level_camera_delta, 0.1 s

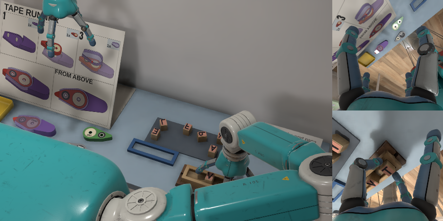R 166 963 643, 0 100 0, -38 0 -92, 32, tips 0 -22 123, 87 0 116, 0 23 123, -84 0 117. L -250 669 882, 0 100 0, 94 0 -35, 126, tips 0 73 123, 73 0 123, 0 -73 123, -73 0 123. Camera 1809, 0 73 68, 100 0 0

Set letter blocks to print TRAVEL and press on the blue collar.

R501494500500500500501t500500500i507500494m500500500r491500494 L500500500
